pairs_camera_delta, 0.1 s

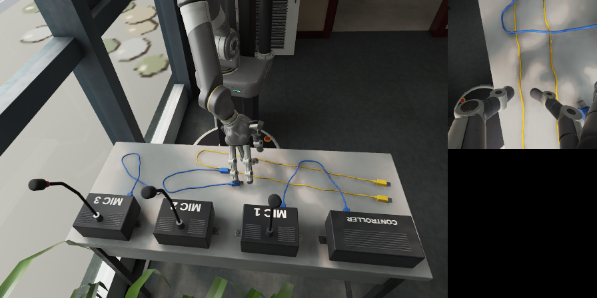R 119 16 1030, 53 62 58, -39 78 -49, 28, tips 0 -27 176, 30 124 157, 0 25 178, -30 125 156. Base. Camera 831, -8 -66 -74

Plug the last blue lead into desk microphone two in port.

position x=-1 y=-8 z=-9 rotation rx=+0.2 ry=-0.1 rz=-0.5 grip=+1 thumb thumb_x=+0 thumb_y=+1 thumb_z=-1 index index_x=+0 index_y=+0 index_z=+0 middle middle_x=+0 middle_y=+0 middle_z=+0 ring ring_x=+0 ring_y=-2 ring_z=+2 | base forward=+0 left=+0 turn_left=+0.0
